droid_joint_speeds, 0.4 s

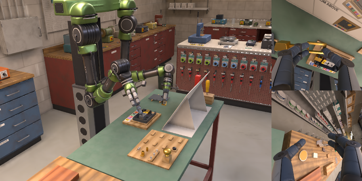R joints 15 -1 142 0 -108 41, 500 -395 1259, 69 -62 -38, 0 -52 85, 60, tips 0 -39 145, 12 38 146, -12 38 146. L joints 22 -13 118 38 -109 101, 343 270 987, -14 3 -99, 33 -94 -7, 36, tips 0 25 145, 12 -29 147, -12 -29 147. Torso joints 796. Base. Camera 1015 -1283 1760, -47 80 -38, 87 50 -3

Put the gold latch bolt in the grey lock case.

[0.00, 0.00, 0.00, 0.00, 0.00, 0.00, 0.52, 0.000, 0.000, 0.000, 0.000, 0.000, 0.000, 0.000, 0.000, 0.000, -0.71, -0.39, 0.19, 0.04, 0.45, -0.04, 0.83, 0.000, 0.000, 0.000, 0.000, 0.000, 0.000, 0.000, 0.000, 0.000, 0.000, 0.000, 0.000, 0.000]
